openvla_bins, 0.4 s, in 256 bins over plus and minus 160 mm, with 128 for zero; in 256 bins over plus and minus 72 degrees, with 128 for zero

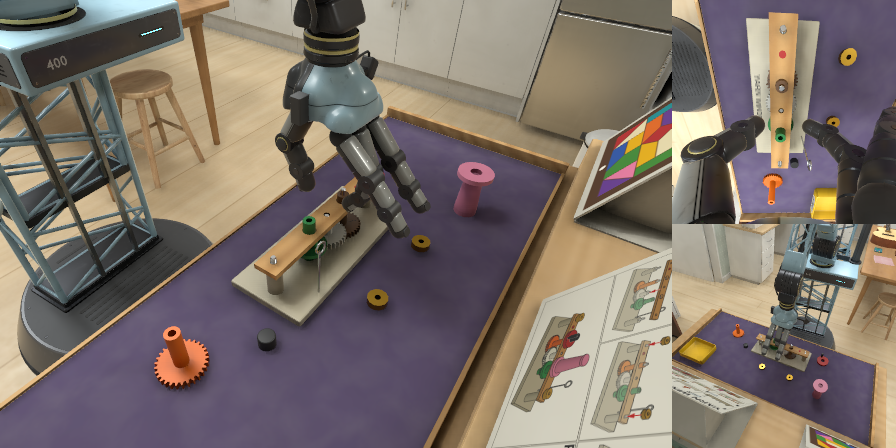R -10 -50 590, -3 76 65, 82 39 -43, 49, tips 0 -38 176, 30 122 159, 0 35 178, -30 124 157. Camera 1277, 4 -76 -65

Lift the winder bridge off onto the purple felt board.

127 128 131 128 127 127 83 128 128 128 128 128 128 128 128 128 128 128 128
